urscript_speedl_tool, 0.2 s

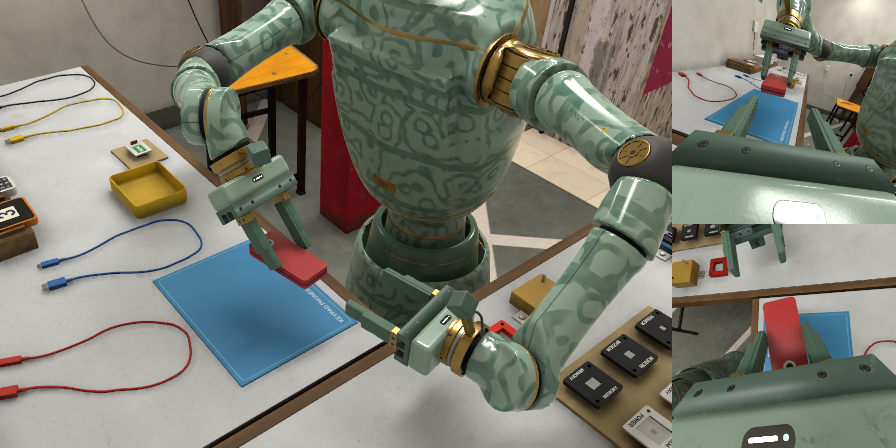R -49 594 728, 50 75 -43, -66 1 -75, 47. L 67 604 656, -77 -1 63, 63 -2 77, 70. Base. Camera 717, 2 60 80, 100 -3 0

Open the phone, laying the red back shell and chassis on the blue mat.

speedl(in_tool([0.092, -0.050, 0.008, 0.12, -0.03, -0.11]), a=5) # right
rq_move(169) # right
speedl(in_tool([-0.025, -0.012, 0.070, 0.00, 0.00, 0.00]), a=5) # left
rq_move(93) # left
set_base([0.000, 0.000, 0.00])
